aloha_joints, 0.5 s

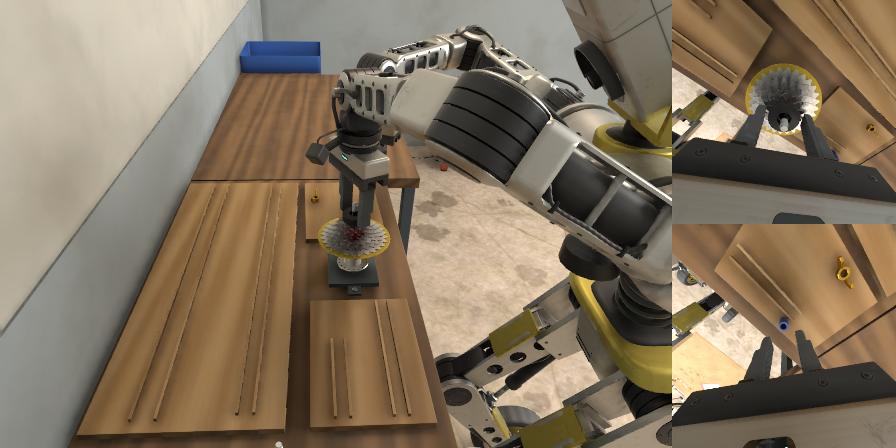R joints 121 68 -115 116 102 -89 -20, 381 -302 96, 0 0 -100, 90 -43 -1, 32. L joints 121 -2 -111 80 125 -77 102, 415 -67 134, 1 1 -100, 51 -86 0, 50. Torso joints 295. Base. Camera 428 584 554, 2 -82 -57, -100 -4 1
[2.113, -0.028, -1.935, 1.397, 2.175, -1.346, 1.784, 0.45, 2.104, 1.192, -2.003, 2.019, 1.776, -1.553, -0.348, 0.29, 0.295, 0.000, 0.000, 0.000]

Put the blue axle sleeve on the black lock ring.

[2.095, -0.017, -1.908, 1.404, 2.145, -1.362, 1.653, 0.28, 2.105, 1.192, -2.002, 2.020, 1.776, -1.554, -0.347, 0.29, 0.295, 0.000, 0.000, 0.000]
